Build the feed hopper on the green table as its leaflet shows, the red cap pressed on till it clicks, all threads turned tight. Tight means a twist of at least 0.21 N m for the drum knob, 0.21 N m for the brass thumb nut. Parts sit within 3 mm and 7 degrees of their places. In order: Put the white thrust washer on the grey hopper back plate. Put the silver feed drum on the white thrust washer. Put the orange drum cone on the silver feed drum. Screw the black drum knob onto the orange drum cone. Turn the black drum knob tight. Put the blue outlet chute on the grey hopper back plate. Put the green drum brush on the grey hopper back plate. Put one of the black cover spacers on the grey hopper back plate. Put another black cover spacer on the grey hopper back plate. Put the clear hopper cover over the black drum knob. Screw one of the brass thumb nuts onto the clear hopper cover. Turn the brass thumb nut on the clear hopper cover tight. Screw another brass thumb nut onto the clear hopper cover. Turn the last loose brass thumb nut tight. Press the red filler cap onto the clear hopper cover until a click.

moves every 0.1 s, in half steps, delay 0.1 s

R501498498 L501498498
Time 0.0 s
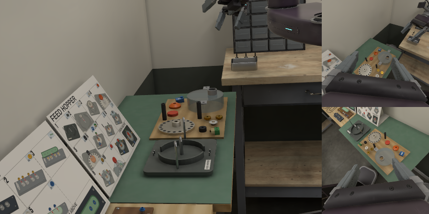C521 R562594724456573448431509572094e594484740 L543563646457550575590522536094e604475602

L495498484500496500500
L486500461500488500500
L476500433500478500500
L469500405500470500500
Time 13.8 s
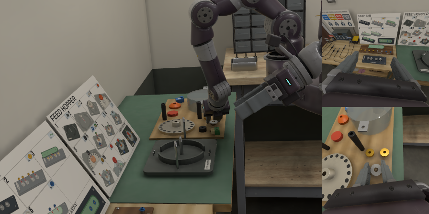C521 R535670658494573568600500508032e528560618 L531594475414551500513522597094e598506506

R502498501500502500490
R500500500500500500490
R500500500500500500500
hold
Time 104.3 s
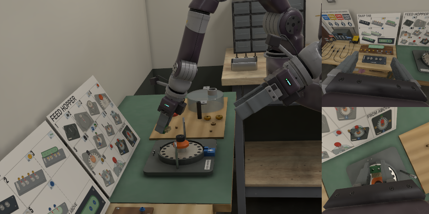C521 R483652598459590516536499593031e538538600 L531594475414551500513522597094e598506506

R476550490497476501500
R492548499
R501532503
R503514503500502500500
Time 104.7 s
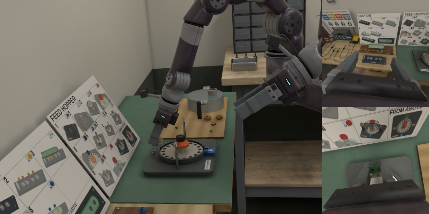C521 R477661595457590507516500599031e534548601 L531594475414551500513522597094e598506507

hold
R501500503
hold
hold
hold
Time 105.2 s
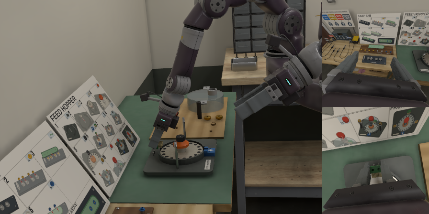C521 R477663595457590507516500599031e534550601 L531594475414551500513522597094e598506507

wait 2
R491502503
R482506504498502499500
R486510504
R495512503
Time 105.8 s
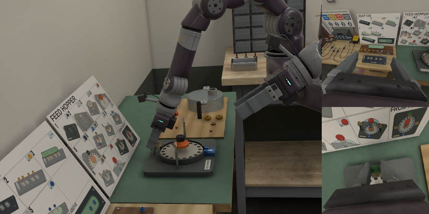C521 R475664595458590507517500598031e532551601 L531594475414551500513522597094e598506507

R501514503
R502516501
R502518501
R502518501
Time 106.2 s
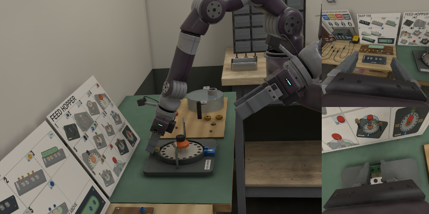C521 R474668596458590507517501598031e531554601 L531594475414551500513522597094e598506507

R501514503
hold
hold
R502498501500500500510
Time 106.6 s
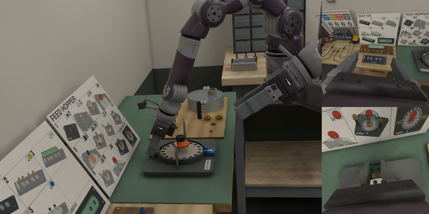C521 R474670596457590507517501598031e531557601 L531594475414551500513522597094e598506507

hold
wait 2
R501496503
R501480503
R504462506499502502491
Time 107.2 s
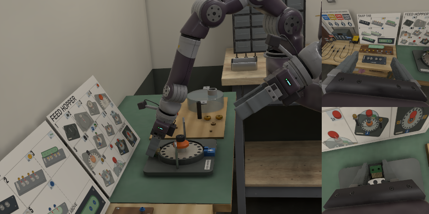C521 R474670596458590507517500598041e531556601 L531594475414551500513522597094e598506507

R513460523501512503500
R523468544501524504500
R531478559501534504500
R536486567503538505500
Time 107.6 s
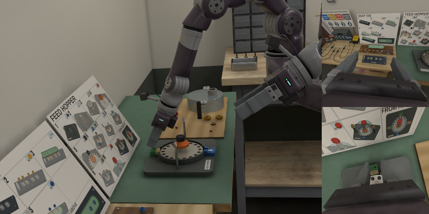C521 R477663600456589511525501597032e534550603 L531594475414551500513522597094e598506506

R539488572504540506500
R539488572504540508500
R540488570504540506500
R540488570504540506500
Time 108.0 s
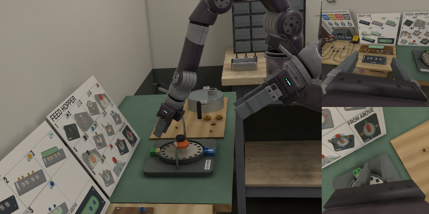C521 R485660615457587525553501585032e540547608 L531594475414551500513522597094e598506506

R541488573505540504500
R541488573507540504500
R542488571507540504500
R542486569507540504500
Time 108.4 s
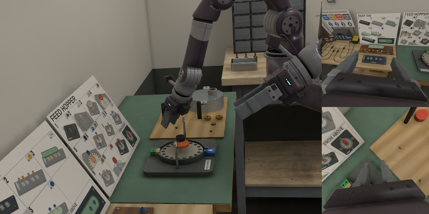C521 R492658628463585538572501569032e542545611 L531594475414551500513522597094e598506506

R543486572506542502500
R543486572508542503500
R544488570508540503500
R544488570508540503500
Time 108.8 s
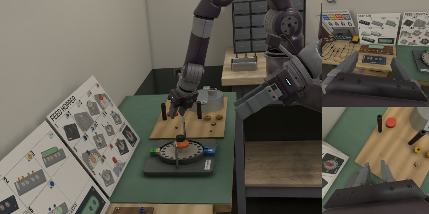C521 R501655644475582552590501543032e543543616 L531594475414551500513522597094e598506506

R542486569508540503500
R544486570508540501500
R545486568508540501500
R545486568508542501500
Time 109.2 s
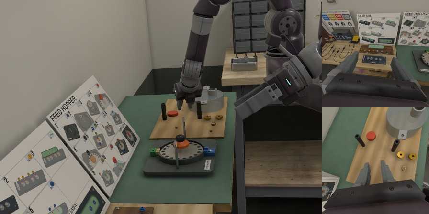C521 R510652658490579561599501516032e542542622 L531594475414551500513522597094e598506506

R545486568508542501500
R545488566507540498500
R543486565507540498500
R543488561507538498500
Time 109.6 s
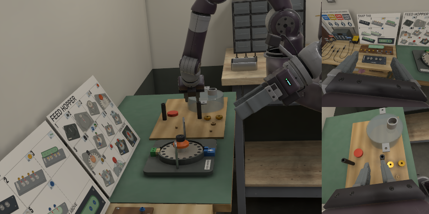C521 R519650671508576564599500488032e541542630 L531594475414551500513522597094e598506506

R535496548507530498500
R523506531505518497500
R510508514503510499500
R503506505
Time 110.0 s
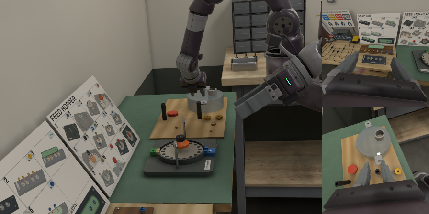C521 R525650680521574564595500470032e540544635 L531594475414551500513522597094e598506506

R502502501
hold
hold
hold
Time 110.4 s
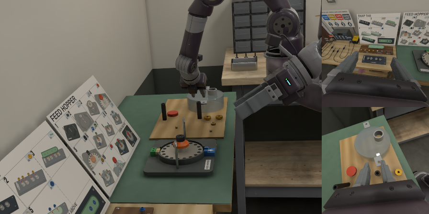C521 R525650680521573565595500469032e540545635 L531594475414551500513522597094e598506506

hold
hold
R503498499
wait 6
R500514500
R500530500
R501542498502498501500
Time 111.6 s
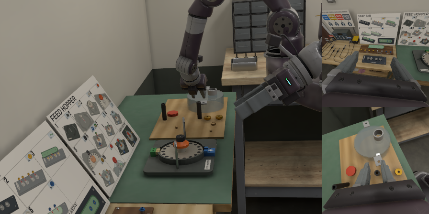C521 R525653680521573565595500469032e539547635 L531594475414551500513522597094e598506506

R501544498
R501538498
R502526501
R502512501
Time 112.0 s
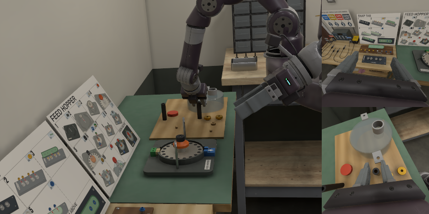C521 R525661679521573565595500469032e537553635 L531594475414551500513522597094e598506507

R503504499
hold
hold
R502498501500500500468
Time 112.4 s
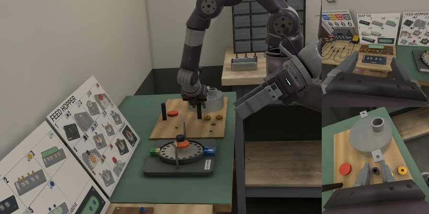C521 R525662679521573565595500469032e536555635 L531594475414551500513522597094e598506506

hold
hold
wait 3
R502480501
R501460498
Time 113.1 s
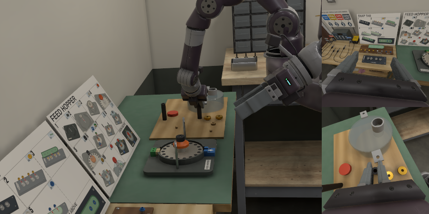C521 R525661679521573565595500470017e537554635 L531594475414551500513522597094e598506506

R498448489500494500500
R494448475500486500500
R485456457500476500500
R476468441501468498500
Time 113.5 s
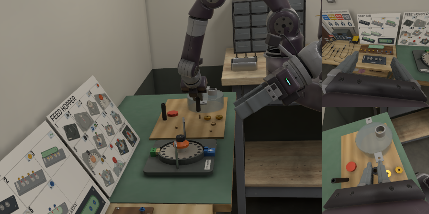C521 R523651674514573567598501479017e541544630 L531594475414551500513522597094e598506506

R472472432501464498500
R473474430500462500500
R473474430498462499500
R473474430498462499500
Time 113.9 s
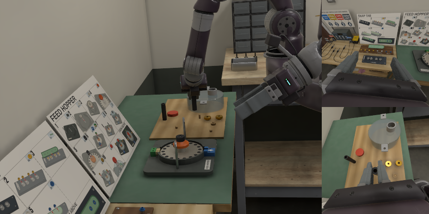C521 R517645660496573569600500506017e545538620 L531594475414551500513522597094e598506507

R473474430500462500500
R473474430500462500500
R473474430500462500500
R473472430500462500500
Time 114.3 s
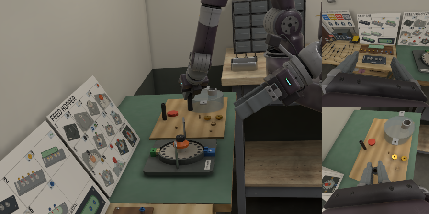C521 R511639645478572565595500532017e550533612 L531594475414551500513522597094e598506507

R474472428500462500500
R472474427498462499500
R473476430498462499500
R476478435500466500500
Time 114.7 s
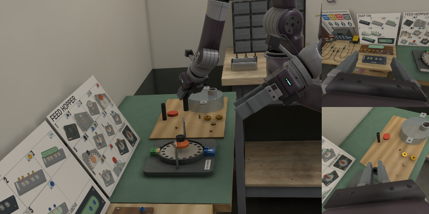C521 R505634631461573557583500556017e555529607 L531594475414551500513522597094e598506507

R482490452500474500500
R489502471500484500500
R496508488498492499500
R499506497
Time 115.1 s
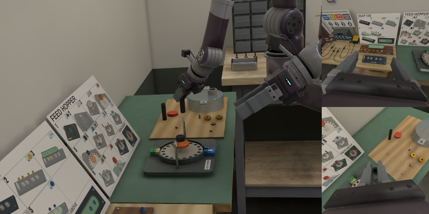C521 R502634623454573551575500567017e556529605 L531594475414551500513522597094e598506507

hold
hold
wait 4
R500498487501500503500
R500500475
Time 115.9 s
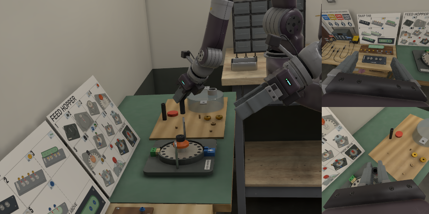C521 R502634623454573551574500567017e556529604 L531594475414551500513522597094e598506506

R501506477502500501500
R501512490
R501514498
R502516501
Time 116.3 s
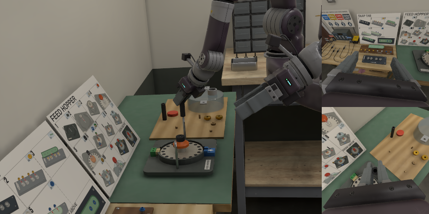C521 R502636619454572552574500567017e555531601 L531594475414551500513522597094e598506507

R502518501
R499520502
R501520503
R502518501
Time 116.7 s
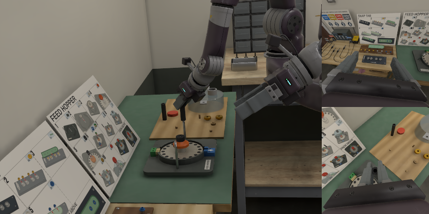C521 R502640619454572552575500567017e553535601 L531594475414551500513522597094e598506506

R502510501499498502500
R502506501
hold
hold
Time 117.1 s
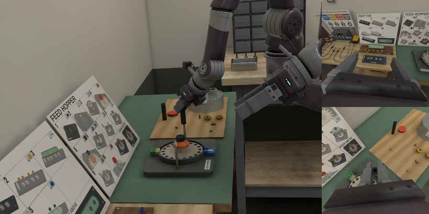C521 R502642619453572551574500567017e553536600 L531594475414551500513522597094e598506506

hold
R499514502
R499532502
R502548501
R502556501500500500500
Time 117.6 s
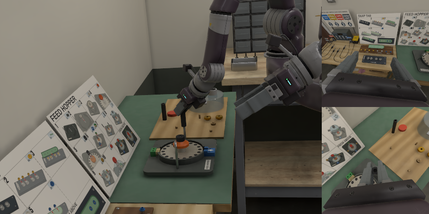C521 R502647619453572552574500567017e550542599 L531594475414551500513522597094e598506507

R502554501
R502546501
R502534501
R500522500
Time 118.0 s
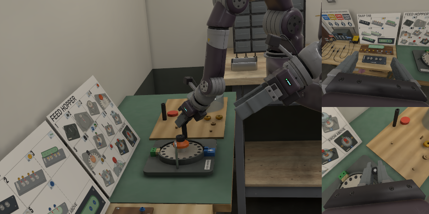C521 R502657619453571552574500567017e548549598 L531594475414551500513522597094e598506507

R500510500
R500504500
hold
hold
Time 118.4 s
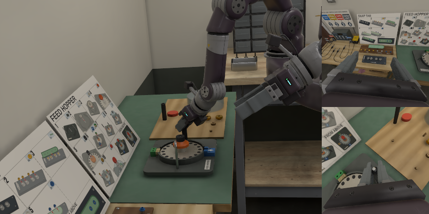C521 R502660619453571552574500567017e547552597 L531594475414551500513522597094e598506506

R500502500498500499510
hold
R501500503
hold
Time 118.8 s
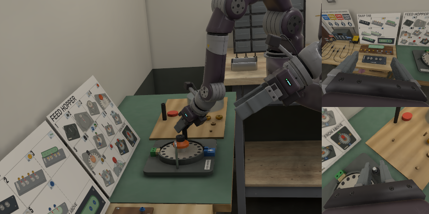C521 R502660619453572552574500567027e547552597 L531594475414551500513522597094e598506506

R503494503
R502480501
R501462503500500500505
R499452510
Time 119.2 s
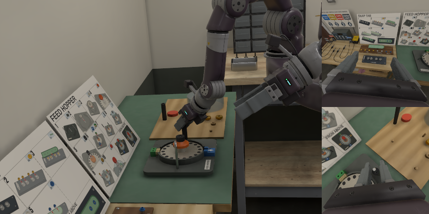C521 R502656619453572551574500567032e548548598 L531594475414551500513522597094e598506506

R497454522502502501500
R488470547501504503500
R483484570503504503500e497494546
R478494592503506503500e493506557 Le503500503
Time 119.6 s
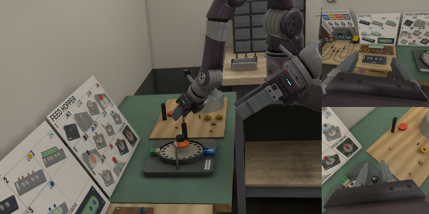C521 R500650628453571553575500566032e549543605 L531594475414551500513522597094e598506507

R474496603505506504500
R472494609505506504500
R474494607505506504500
R474494607505508504500
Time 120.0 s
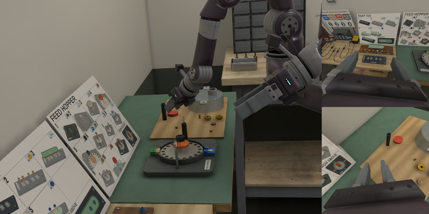C521 R494649649454569556578500563032e546545618 L531594475414551500513522597094e598506507

R474494607505508504500
R474494607505506504500
R475494606505506504500
R476494597505506504500
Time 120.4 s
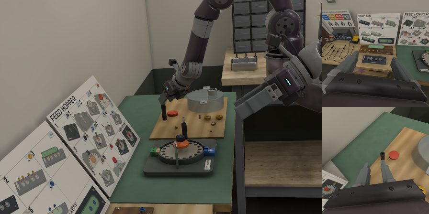C521 R488648671456566561581500559032e544548630 L531594475414551500513522597094e598506507

R481496582505504504500
R488504555
R494510532501502503500
R498510512
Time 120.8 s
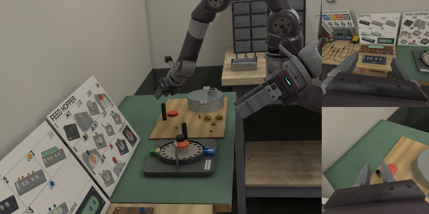C521 R485649684456564563582500557032e543551637 L531594475414551500513522597094e598506507

hold
hold
R500500500
hold
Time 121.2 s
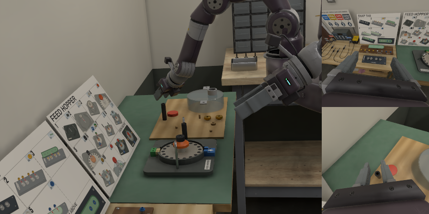C521 R485650684456564563582501557032e543552637 L531594475414551500513522597094e598506507

hold
hold
R503498499
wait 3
R502512501
R504526499501500498500
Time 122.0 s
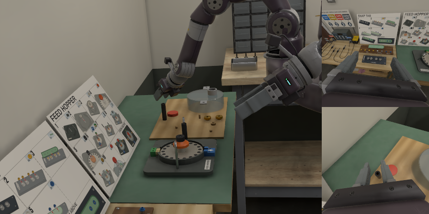C521 R485651684456564563582501557032e542553637 L531594475414551500513522597094e598506507

R505540497
R503542499
R504536499
R504524499
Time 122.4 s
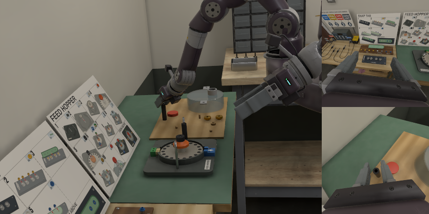C521 R485660684457564563582499557032e540560638 L531594475414551500513522597094e598506507

R503512499
hold
R500498500
R502498501502500501468
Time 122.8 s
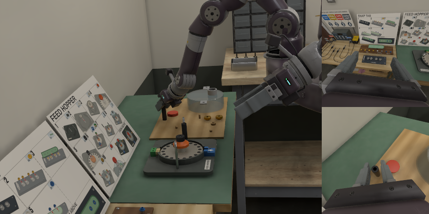C521 R485662684457564563582500557032e540562638 L531594475414551500513522597094e598506507

R502498501
hold
hold
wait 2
R502478501
